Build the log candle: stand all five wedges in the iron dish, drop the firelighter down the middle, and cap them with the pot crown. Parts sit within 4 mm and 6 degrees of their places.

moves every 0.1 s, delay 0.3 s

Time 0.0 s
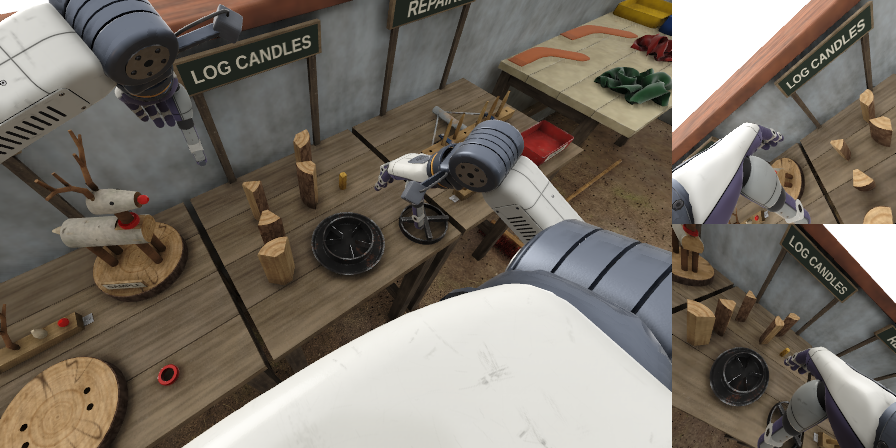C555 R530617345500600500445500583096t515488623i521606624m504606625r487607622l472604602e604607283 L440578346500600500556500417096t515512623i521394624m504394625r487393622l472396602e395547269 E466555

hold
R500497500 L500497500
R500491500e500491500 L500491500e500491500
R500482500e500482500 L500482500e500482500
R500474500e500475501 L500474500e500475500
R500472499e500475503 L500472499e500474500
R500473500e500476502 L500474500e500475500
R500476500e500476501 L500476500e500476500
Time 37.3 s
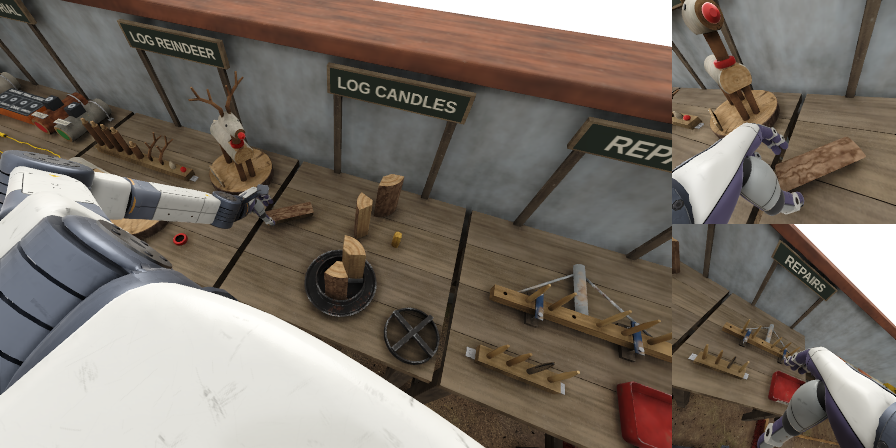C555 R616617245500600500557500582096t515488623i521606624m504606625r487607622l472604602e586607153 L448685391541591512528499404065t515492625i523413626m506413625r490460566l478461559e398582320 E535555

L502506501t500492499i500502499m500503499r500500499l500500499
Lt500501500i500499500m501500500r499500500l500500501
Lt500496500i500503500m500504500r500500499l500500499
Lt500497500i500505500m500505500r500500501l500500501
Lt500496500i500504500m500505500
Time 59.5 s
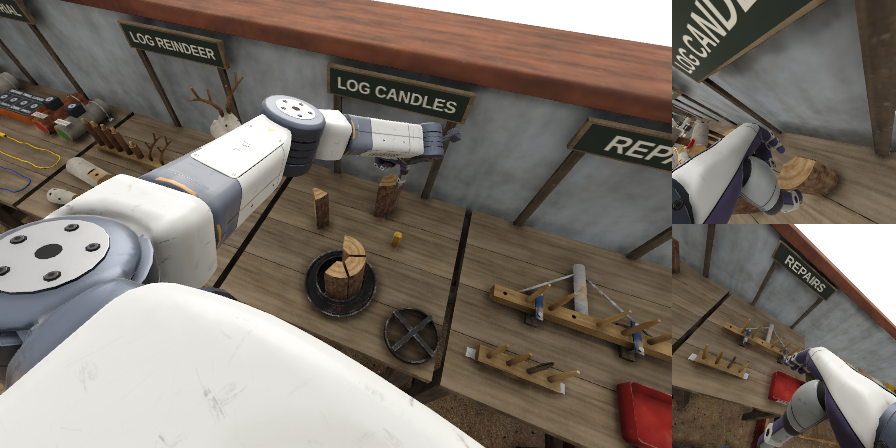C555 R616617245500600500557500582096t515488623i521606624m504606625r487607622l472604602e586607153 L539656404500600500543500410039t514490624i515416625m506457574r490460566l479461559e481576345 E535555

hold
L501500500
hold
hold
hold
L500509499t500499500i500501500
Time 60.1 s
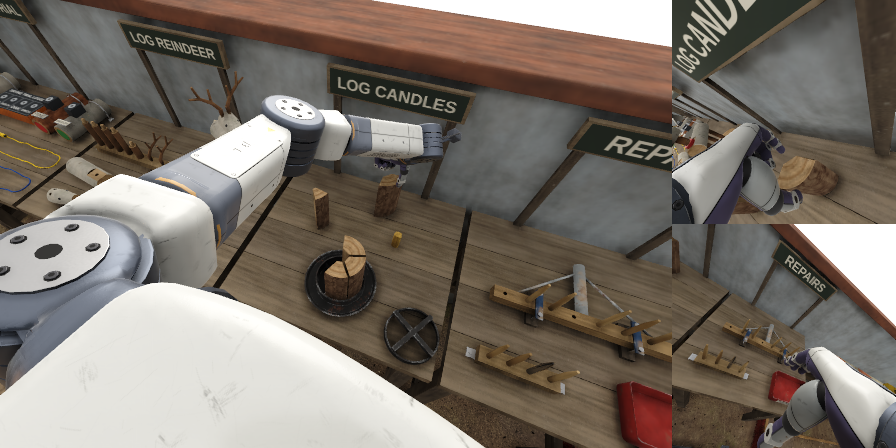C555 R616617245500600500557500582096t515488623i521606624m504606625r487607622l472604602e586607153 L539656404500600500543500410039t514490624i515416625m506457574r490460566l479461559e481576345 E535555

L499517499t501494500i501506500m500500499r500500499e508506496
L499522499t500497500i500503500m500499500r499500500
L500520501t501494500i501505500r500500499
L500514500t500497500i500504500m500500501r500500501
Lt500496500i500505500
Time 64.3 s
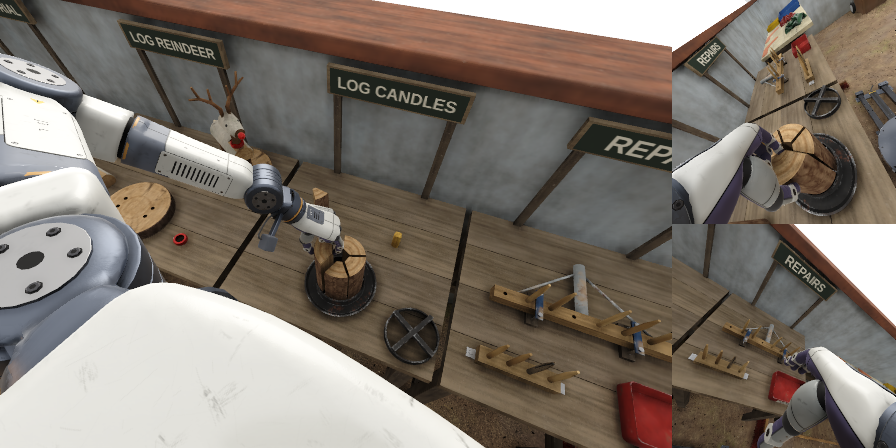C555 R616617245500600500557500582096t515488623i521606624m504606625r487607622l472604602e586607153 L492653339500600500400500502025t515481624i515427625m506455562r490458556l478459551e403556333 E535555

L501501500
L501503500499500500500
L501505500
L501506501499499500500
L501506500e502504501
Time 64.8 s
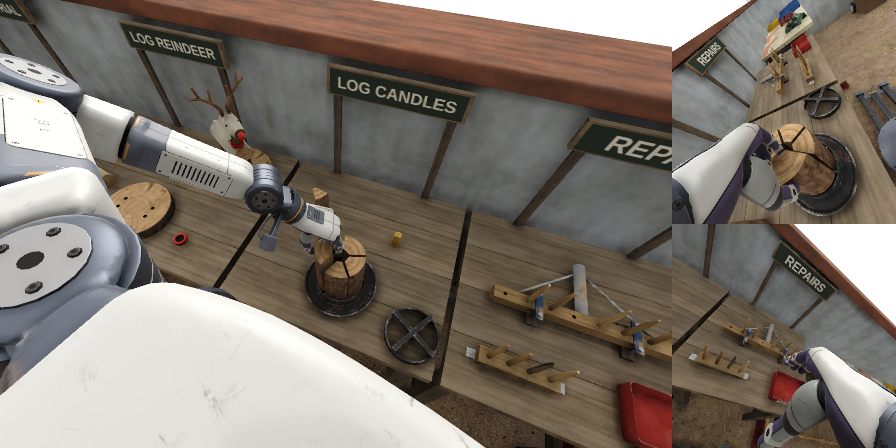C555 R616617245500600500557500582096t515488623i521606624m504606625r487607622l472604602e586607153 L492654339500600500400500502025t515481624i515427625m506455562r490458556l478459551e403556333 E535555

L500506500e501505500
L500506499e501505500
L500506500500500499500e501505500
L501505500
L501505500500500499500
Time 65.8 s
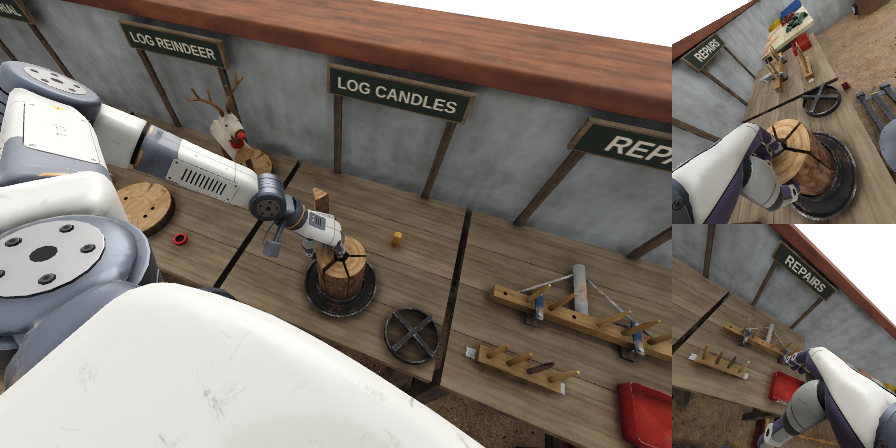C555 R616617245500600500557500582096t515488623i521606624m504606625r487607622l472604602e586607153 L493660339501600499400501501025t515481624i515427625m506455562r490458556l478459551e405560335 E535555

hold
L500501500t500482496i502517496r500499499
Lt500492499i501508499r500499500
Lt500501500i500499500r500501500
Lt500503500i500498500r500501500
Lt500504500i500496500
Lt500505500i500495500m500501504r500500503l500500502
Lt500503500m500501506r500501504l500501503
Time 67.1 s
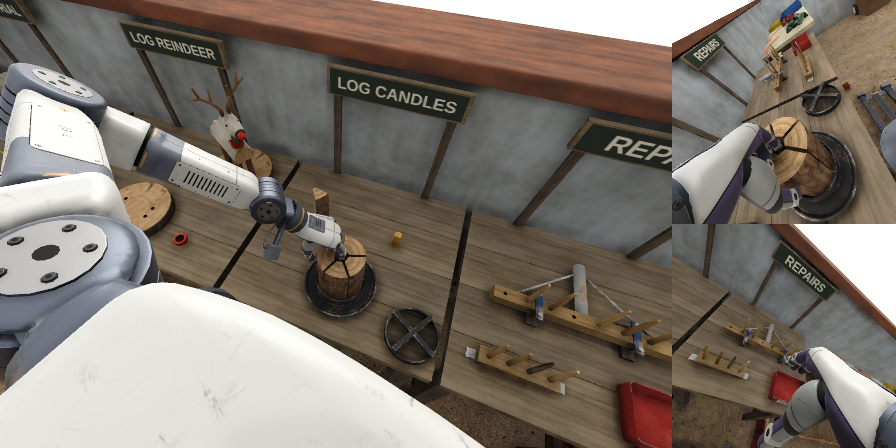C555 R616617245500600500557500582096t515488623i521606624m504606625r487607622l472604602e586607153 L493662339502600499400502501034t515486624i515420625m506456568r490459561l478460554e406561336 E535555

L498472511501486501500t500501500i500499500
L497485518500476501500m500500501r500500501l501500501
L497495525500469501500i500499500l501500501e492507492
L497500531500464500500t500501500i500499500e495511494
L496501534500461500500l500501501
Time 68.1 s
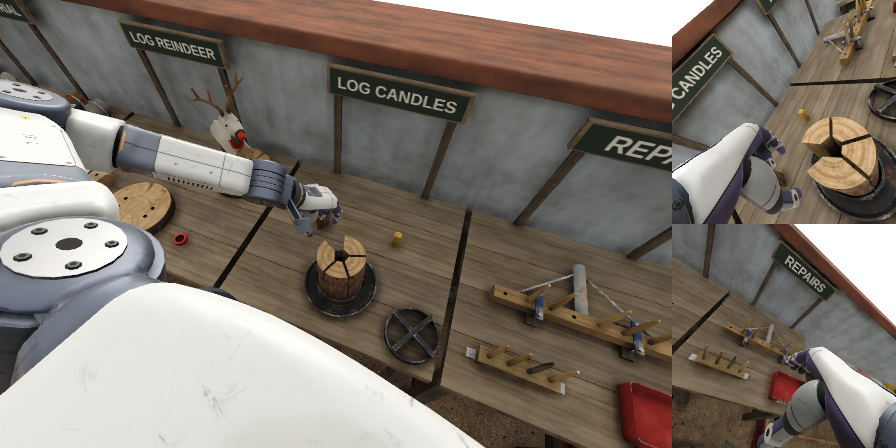C555 R616617245500600500557500582096t515488623i521606624m504606625r487607622l472604602e586607153 L491649355500600500421500439035t515488624i515419625m506457574r490460566l479461559e399561330 E535555

L496504533500459500500t500501500i500499500
L496506533500459500500e528516515
L497507532500459501500e532516516
L497508532500460501500e534516515
L497510531500460501500e536518513
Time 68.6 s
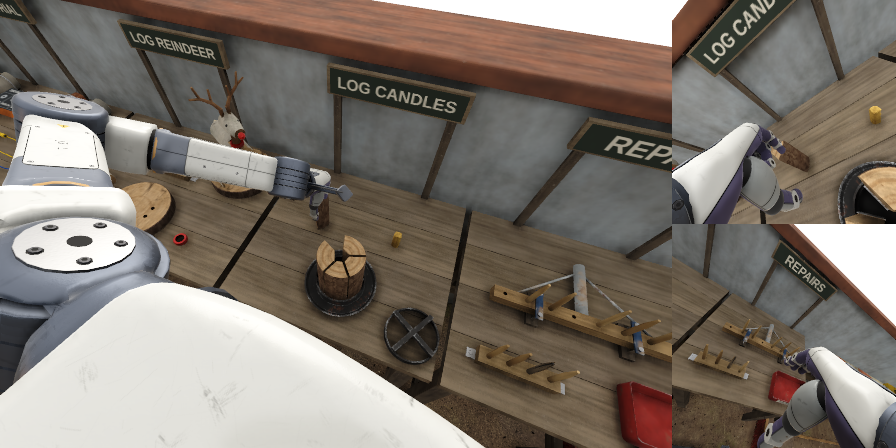C555 R616617245500600500557500582096t515488623i521606624m504606625r487607622l472604602e586607153 L489650372500600500478500403038t515489624i515417625m506457574r490460566l479461559e407568334 E535555

L497510528500464500500e533517510
L498509523500470500500e530514508
L498506515500479500500
L499503507
hold
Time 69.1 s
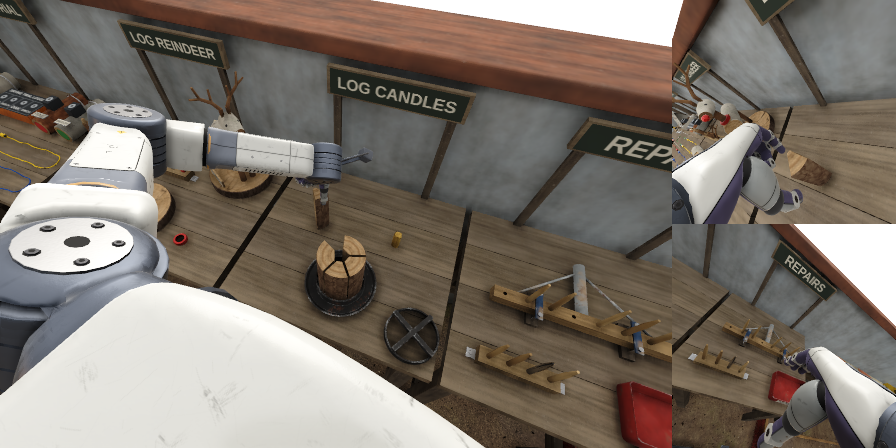C555 R616617245500600500557500582096t515488623i521606624m504606625r487607622l472604602e586607153 L487655387500600500543500410038t515490624i515417625m506457574r490460566l479461559e423576341 E535555

hold
hold
hold
hold
L500500501
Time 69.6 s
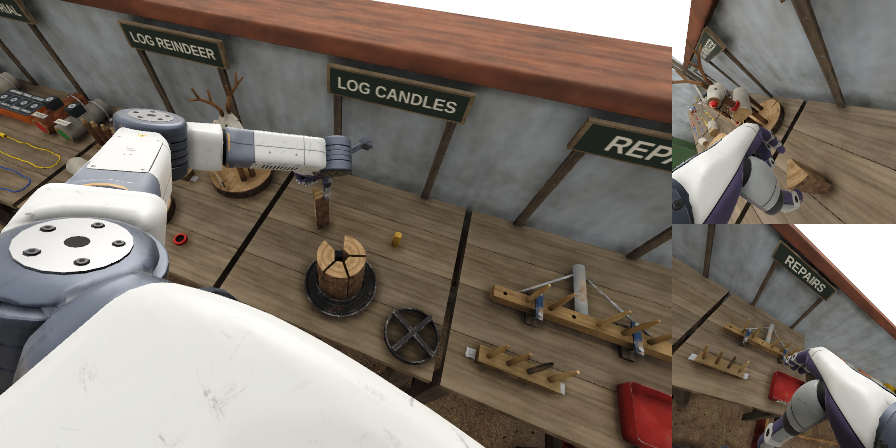C555 R616617245500600500557500582096t515488623i521606624m504606625r487607622l472604602e586607153 L486656391500600500559500419038t515490624i515417625m506457574r490460566l479461559e428579342 E535555

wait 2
L500501500t500499500i500501500
L500508500t500496500i500504500m500500499
L500516500t500492500i500508500m500500497r500500498l500499498
L500521500t500497500i500503500m499500500r500501500l501500500
L499519500t501492499i501508499m500500499r500500499l501500499
L500512500t500497500i500505500m500500502r500500501l500500501
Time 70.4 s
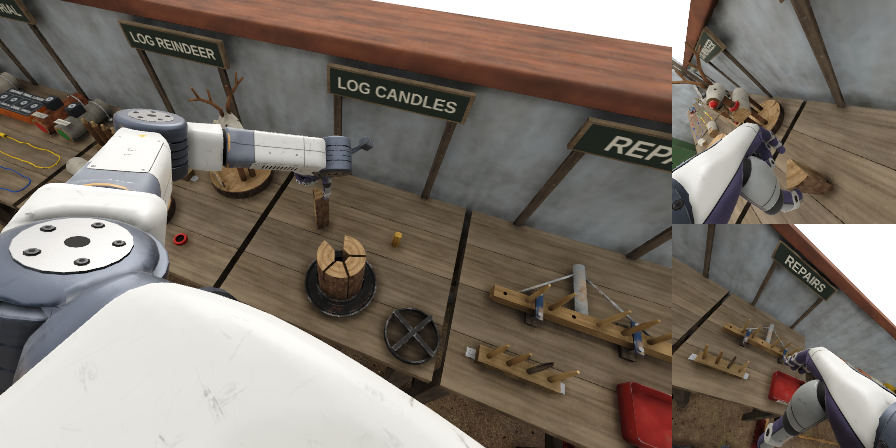C555 R616617245500600500557500582096t515488623i521606624m504606625r487607622l472604602e586607153 L486657391500600500559500419037t515488624i515418625m506457574r490460566l479461559e428579342 E535555

L500506500t500497500l500500501
Lt500497500i500504500m500500501
Lt501489498i501511498m500500497r500500498l500500498
Lt501482497i502517496r500500497l501500497
Li502517496m500500497r500500497
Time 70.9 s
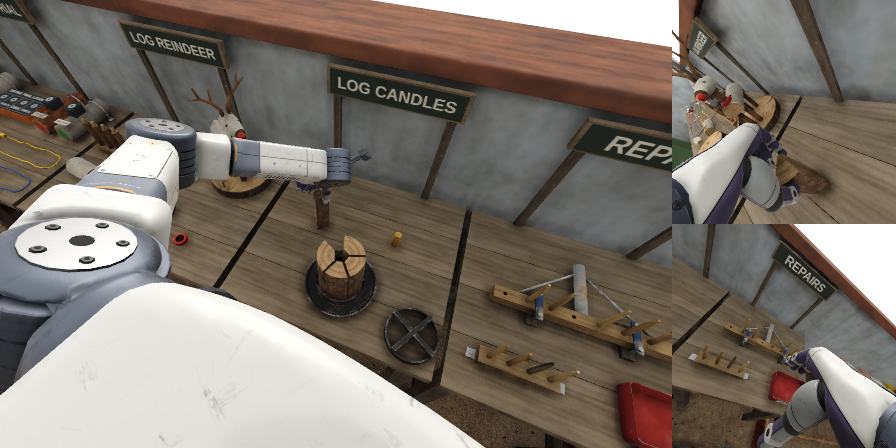C555 R616617245500600500557500582096t515488623i521606624m504606625r487607622l472604602e586607153 L486664391500600500558500419027t515482624i515425626m506457574r490460566l479461559e430583342 E535555

Lt501481496i502519496m500500497r500500497l501499497
Lm500500497r500500497
L500501500m500500497r500500497l500500498
L500498500m500500497r500500497l500500498
L500483500
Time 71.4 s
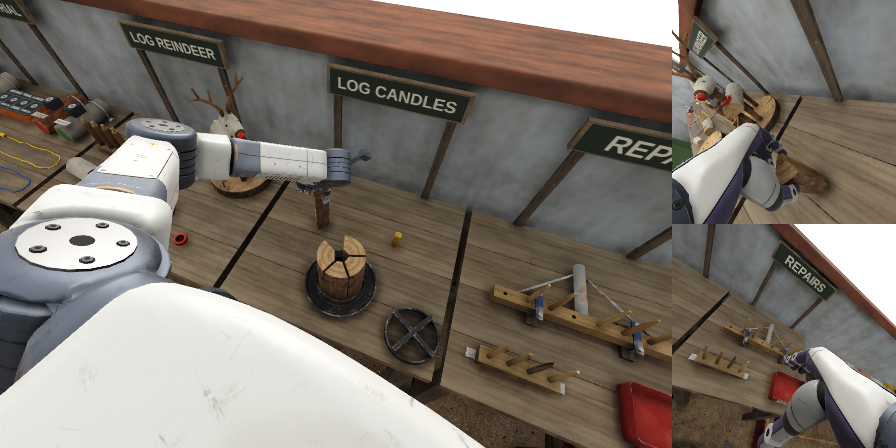C555 R616617245500600500557500582096t515488623i521606624m504606625r487607622l472604602e586607153 L486665391500600500558500419024t515481624i515427625m506457570r490460562l479461556e430583342 E535555

L500467500500501500500m500500497r500499498l500499498
L501461497500508500500e485479503
L502468493500516501500
L503481490500525500500m500499498r499499499l500499499
L503492489500531500500
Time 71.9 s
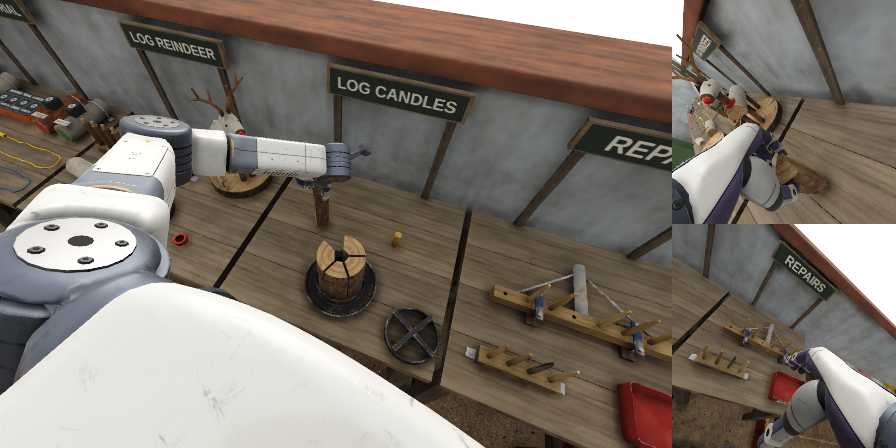C555 R616617244500600500557500582096t515488623i521606624m504606625r487607622l472604602e586607153 L486659391500600500558500419024t515480624i515427625m506456566r491460558l479460553e428580342 E535555

L503499488500536500500
L504500486500538500500m500499500r500499499
L504500485500539500500
L504499486500539499500
L504500486500539499500e480484491
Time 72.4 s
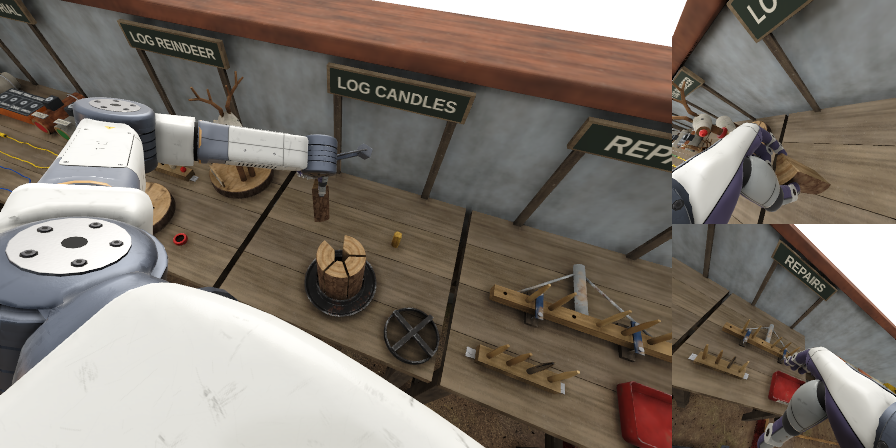C555 R616617245500600500557500582096t515488623i521606624m504606625r487607622l472604602e586607153 L487650387499600500520500402025t515480624i515427625m506456563r490459557l478459551e417573340 E535555

L504500486500540499500
L505500486500540500500
L504500486499539500500
L504500487499536500500
L503499489500534499500e501487503
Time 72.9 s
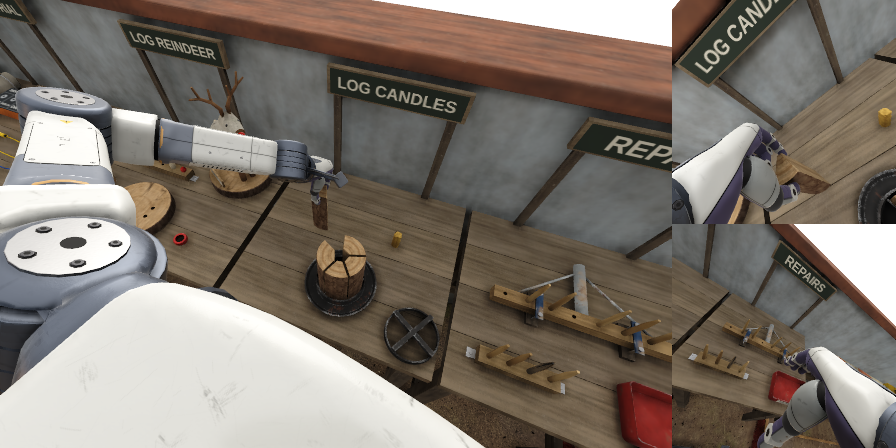C555 R616617245500600500557500582096t515488623i521606624m504606625r487607622l472604602e586607154 L490650380500600500455500411025t515480624i515427625m506455563r490458556l478459551e407566335 E535555

L503500490500531499500
L503499491500529500500
L503500490500528500500
L503500490500530500500
L504500488500532500500
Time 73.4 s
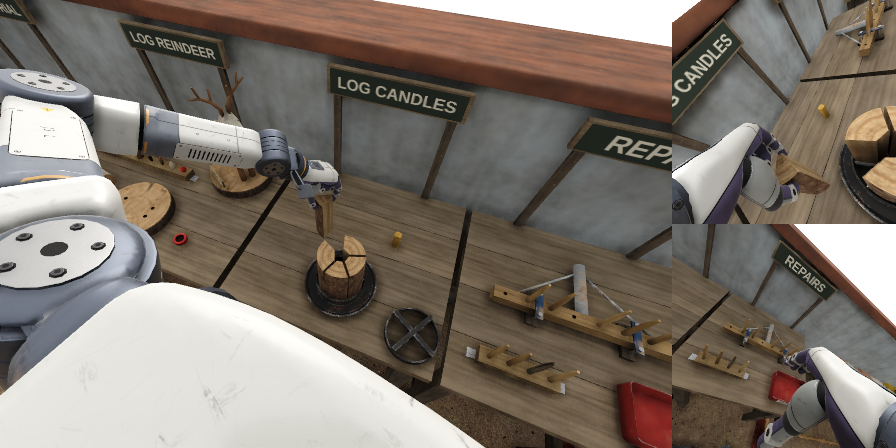C555 R616617245500600500557500582096t515488623i521606624m504606625r487607622l472604602e586607153 L491650374500600500413500451025t515480624i515427625m506455563r490458556l478459551e405560335 E535555

L505499487500535500500
L505500486500538500500
L505500486500540499500
L505500486500540499500
L504500486500540500500
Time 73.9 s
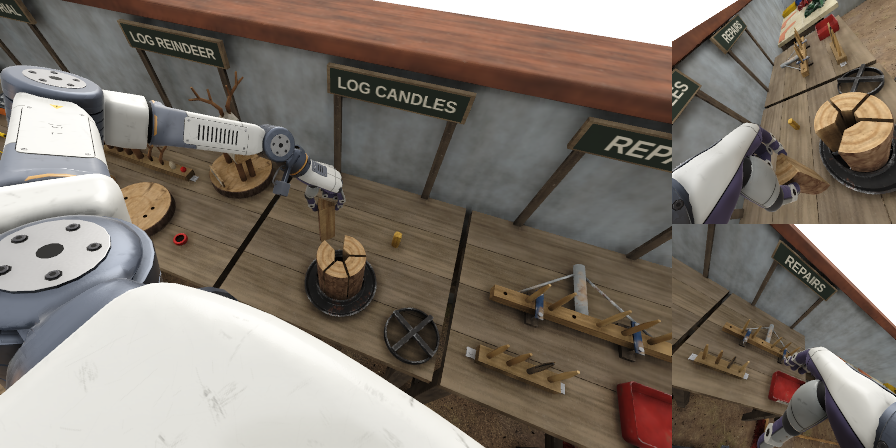C555 R616617245500600500557500582096t515488623i521606624m504606625r487607622l472604602e586607153 L493650369499600500400499500025t515480624i515427625m506455563r490458556l478459551e408561337 E535555

L504500486500540500500
L504500487500539500500e526505512
L504500487500537501500e527502512
L504500487500534501500
L505501485500531501500
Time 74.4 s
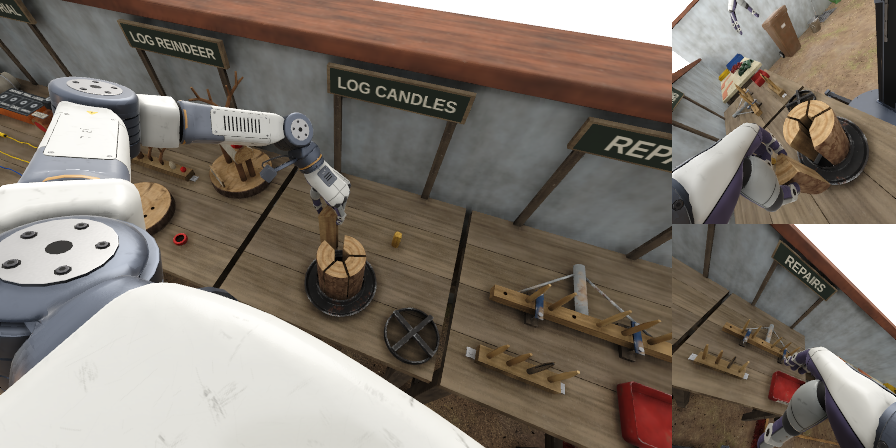C555 R616617245500600500557500582096t515488623i521606624m504606625r487607622l472604602e586607153 L495651362501600500421500562025t515480624i515427625m506455563r490458556l478459551e417567341 E535555

L505503483500525500500
L506506478500515500500
L506507478499507500500
L504505486
L501502495500500500500
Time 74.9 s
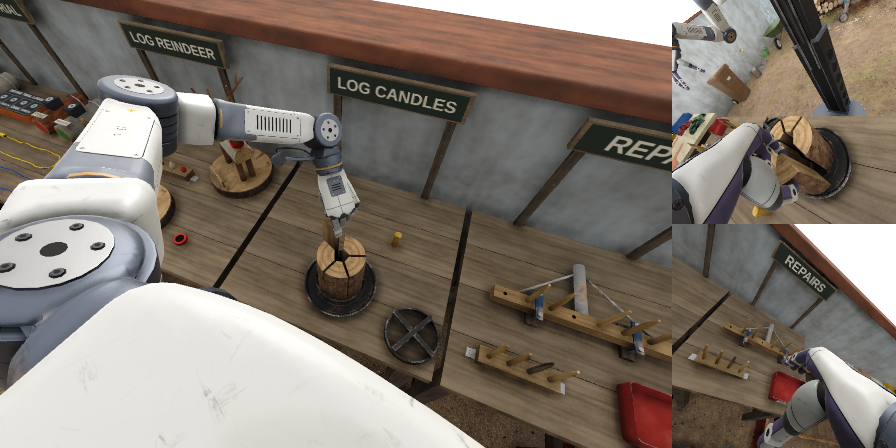C555 R616617245500600500557500582096t515488623i521606624m504606625r487607622l472604602e586607153 L497651355500600500466500594025t515480624i515427625m506455563r490458556l478459551e428569346 E535555

L500500500
hold
hold
L500501499
L500504499500499500500
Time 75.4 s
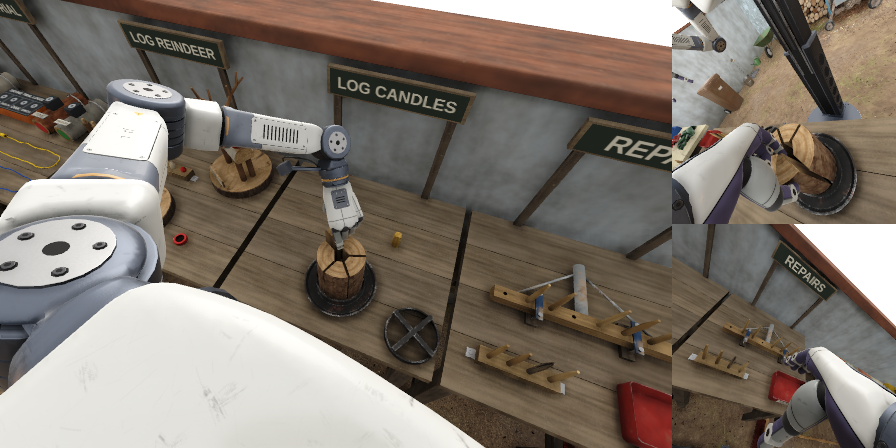C555 R616617245500600500557500582096t515488623i521606624m504606625r487607622l472604602e586607153 L499653349500600500471500596025t515480624i515427625m506455563r490458556l478459551e429570346 E535555

L500506498
L501506499
L500506499
L500506499
L500506499
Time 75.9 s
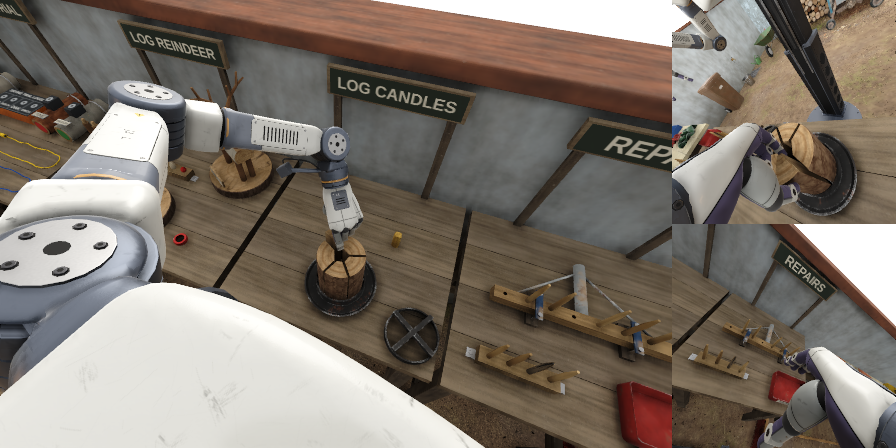C555 R616617245500600500557500582096t515488623i521606624m504606625r487607622l472604602e586607153 L499655349500600500470500596025t515480624i515427625m506455563r490458556l478459551e429571346 E535555

L501506499499500500500
L501506499
L500506499499500500500e503499501
L500506499
L500505499
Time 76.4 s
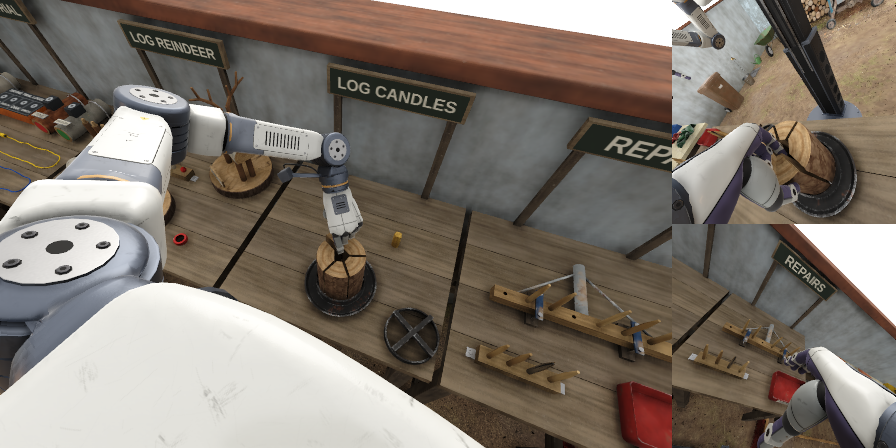C555 R616617245500600500557500582096t515488623i521606624m504606625r487607622l472604602e586607153 L499658348500600499470501595025t515480624i515427625m506455563r490458556l478459551e430572345 E535555

L500505499
L500505500
hold
hold
L500500500499500500500
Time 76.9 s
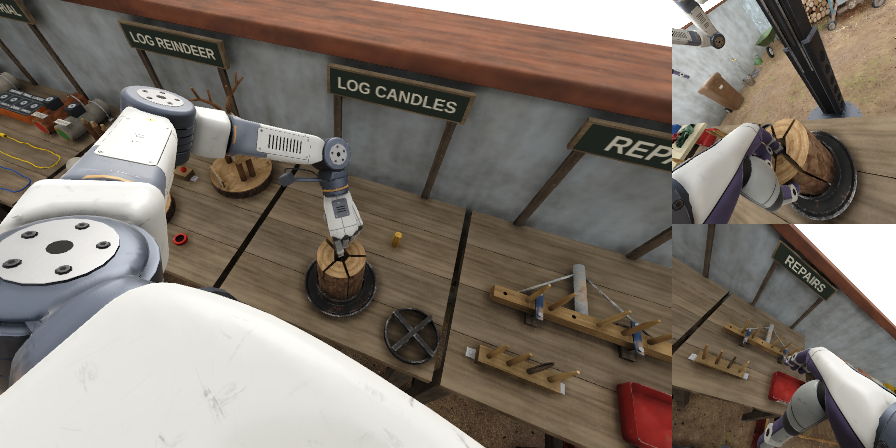C555 R616617245500600500557500582096t515488623i521606624m504606625r487607622l472604602e586607153 L499661348500600499470501595025t515480624i515427625m506455563r490458556l478459551e432573346 E535555

hold
hold
Lt500485497i502515496r500499499
Lt500494499i501506499
Lt500501500i500499500r500501500
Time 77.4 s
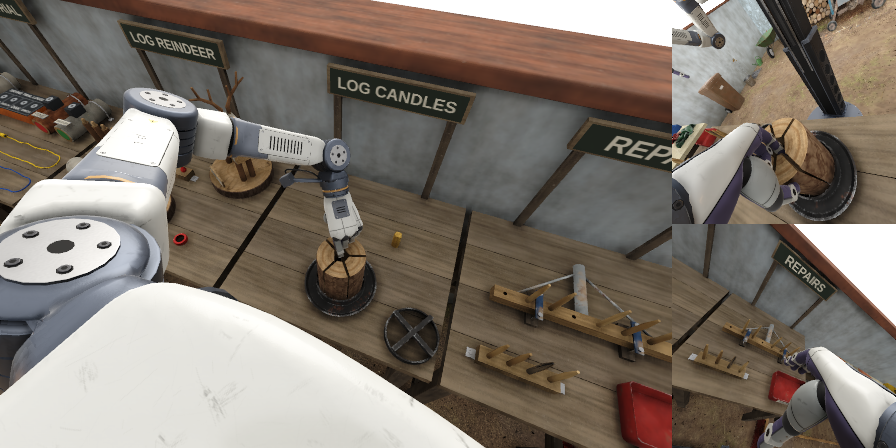C555 R616617245500600500557500582096t515488623i521606624m504606625r487607622l472604602e586607153 L499661348500600498470502595026t515481624i516426625m506455563r490457556l478459551e432574346 E535555

Lt500503500i500497500r500501500
Lt500505500i500496500
Lt500505500i500495500m500501505r500500503l501502502
Lt500503500i500497500m500500506r500501504l500502505
Lm500500506r500501507l500502505
L500499500t500494500i500505500m500501507r500501507l500501506
L500486500501500500500
L501470500502499500500t500499500i500501500
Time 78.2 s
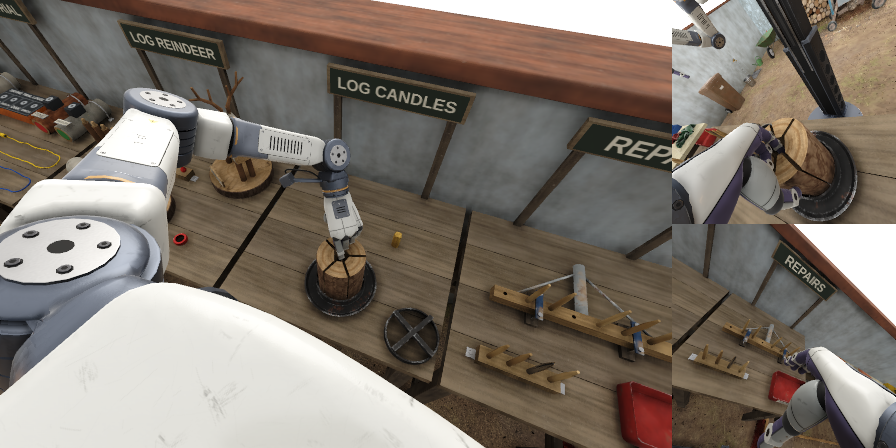C555 R616617245500600500557500582096t515488623i521606624m504606625r487607622l472604602e586607153 L499661348500600498470502595034t515487624i515420625m506455568r490459560l478461555e432574346 E535555

L508466504502495500500t500495499i500505499
L516474508501490500500t501488498i501512498m500500497r500500497l501499498
L530490515500481500500t501483497i501516497
L542505522500474500500t499503501i499497501m500500501r500500501l500500501e522505505
L549518525500468500500t499509502i499491502r500500502
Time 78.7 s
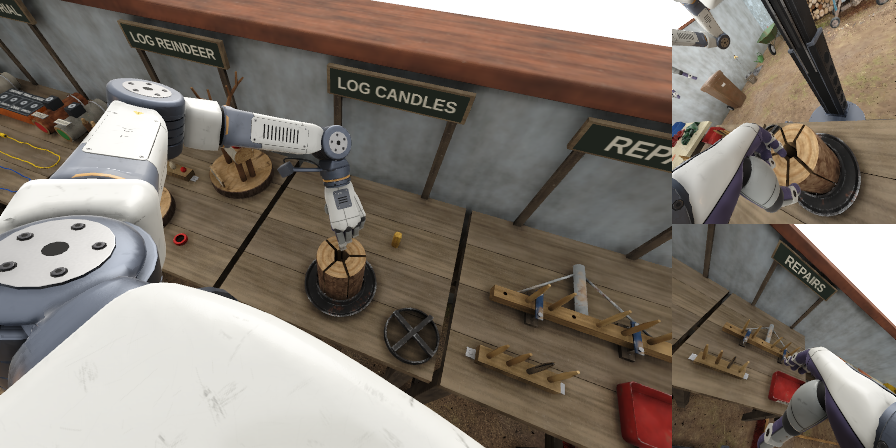C555 R616617245500600500557500582096t515488623i521606624m504606625r487607622l472604602e586607154 L501652349500600500466500594024t515480624i515427625m506457574r490460566l478461559e429570346 E535555

L551526526500465500500
L549533524500464500500r500500501
L546536523501464500500
L543540522501465499500e533520497
L541542521501467499500e535522494
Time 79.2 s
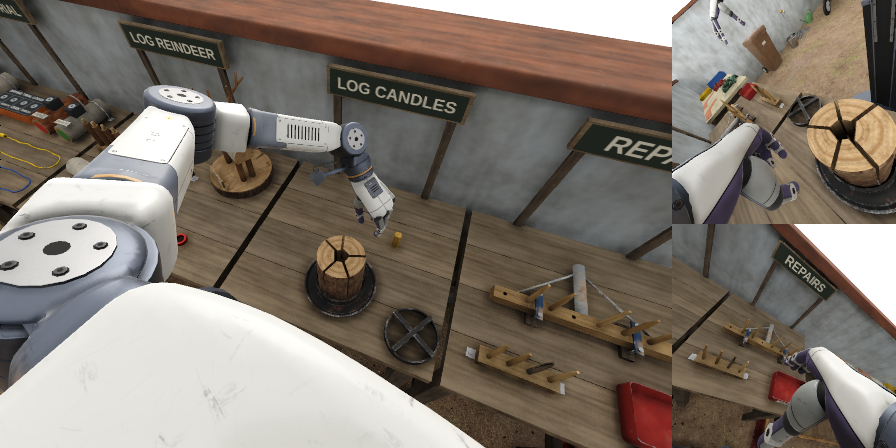C555 R616617245500600500557500582096t515488623i521606624m504606625r487607622l472604602e585607153 L522657360500600499427500568024t515480624i515426626m506457574r490460565l478461560e439573347 E535555

L535538518501472499500e533520493
L527531514501477500500
L515518509501486500500
L506509503
hold
